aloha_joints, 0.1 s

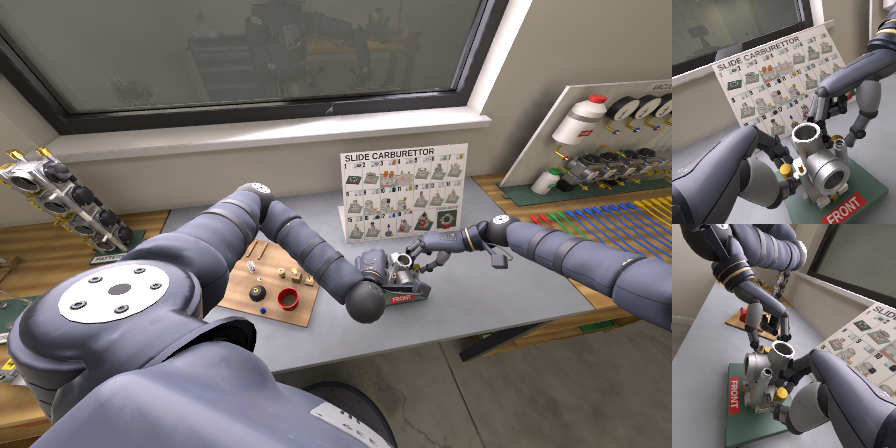R joints 85 13 -121 58 -14 59 94, 519 26 85, -30 19 -93, -14 96 24, 17, tips 15 31 123, 24 63 125, 6 63 125, -10 41 57, -22 40 52. L joints 64 33 -106 128 5 -104 136, 451 100 86, 37 -16 -91, -81 -54 -23, 17, tips 16 -31 124, 24 -62 124, 6 -64 125, -10 -42 56, -22 -40 52. Torso joints 722. Base. Head 32 48. Camera 118 42 632, 56 36 -74, 54 -84 0
[1.119, 0.580, -1.843, 2.231, 0.084, -1.819, 2.381, 0.18, 0.016, -0.031, 0.124, 0.024, -0.062, 0.124, 0.006, -0.064, 0.125, -0.010, -0.042, 0.056, -0.022, -0.040, 0.052, 1.491, 0.219, -2.111, 1.017, -0.238, 1.022, 1.645, 0.18, 0.015, 0.031, 0.123, 0.024, 0.063, 0.125, 0.006, 0.063, 0.125, -0.010, 0.041, 0.057, -0.022, 0.040, 0.052, 0.722, 0.000, 0.000, 0.000, 0.566, 0.838]

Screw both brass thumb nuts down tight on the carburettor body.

[1.121, 0.555, -1.848, 2.218, 0.099, -1.860, 2.409, 0.17, 0.017, -0.031, 0.124, 0.023, -0.060, 0.124, 0.006, -0.064, 0.125, -0.010, -0.041, 0.057, -0.021, -0.041, 0.052, 1.485, 0.210, -2.109, 0.994, -0.238, 1.057, 1.632, 0.18, 0.015, 0.031, 0.123, 0.024, 0.063, 0.125, 0.006, 0.064, 0.125, -0.010, 0.041, 0.057, -0.021, 0.041, 0.052, 0.723, 0.000, 0.000, 0.000, 0.565, 0.838]
